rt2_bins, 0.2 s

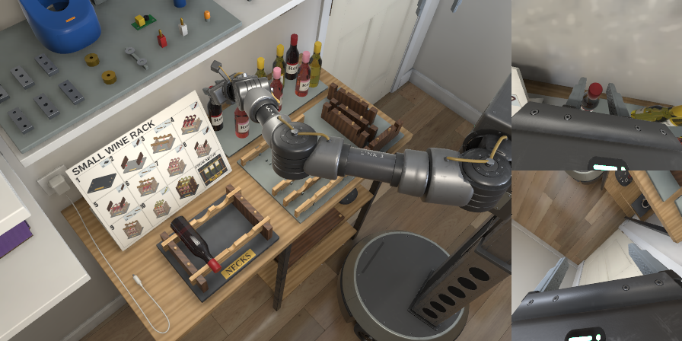R 431 -420 291, 0 0 -100, 68 74 0, 110. L 833 239 205, 79 -15 -59, -18 -98 0, 38. Base. Camera 135 903 1216, 34 -42 -84, -78 -62 0

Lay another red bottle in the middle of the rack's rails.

0 128 128 128 128 128 128 0 128 128 122 128 128 128 167 128 128 128
